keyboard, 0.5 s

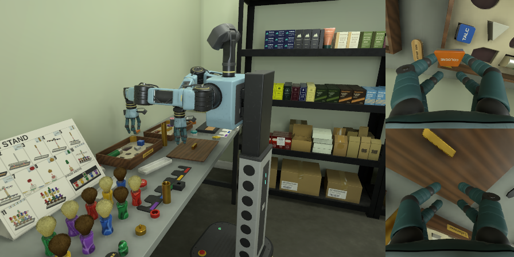R -74 481 1311, 0 100 0, 25 0 -97, 29, tips 19 -23 131, 19 22 131, -19 22 131, -19 -22 131. L -355 456 1426, 1 100 0, -17 0 -99, 40, tips 19 27 131, 19 -28 132, -19 -20 130, -19 21 130. Base. Camera 553, 0 30 95, 100 1 0

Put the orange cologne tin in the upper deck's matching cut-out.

R> d1 x1 L> x16 thumb 0 -3 0 index 0 7 -2 middle 0 5 -2 ring 0 -6 -1 B -51 -134 -9.5
